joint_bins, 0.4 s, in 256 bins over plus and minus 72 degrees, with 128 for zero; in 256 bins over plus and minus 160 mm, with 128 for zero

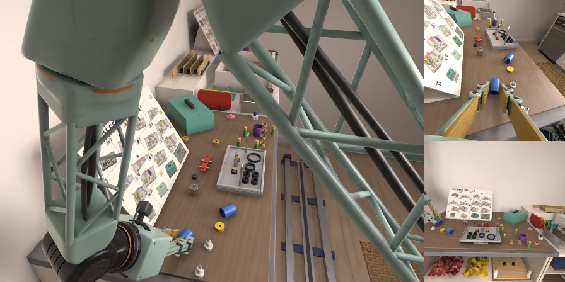R joints 0 38 126 -59 52 160, 563 -230 47, -22 -68 -70, -95 31 0, 31. Torso joints 69. Base. Camera 387 225 674, 17 -82 -55, -97 -22 2

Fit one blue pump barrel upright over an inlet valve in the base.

139 119 128 135 119 106 0 128 128 128 128
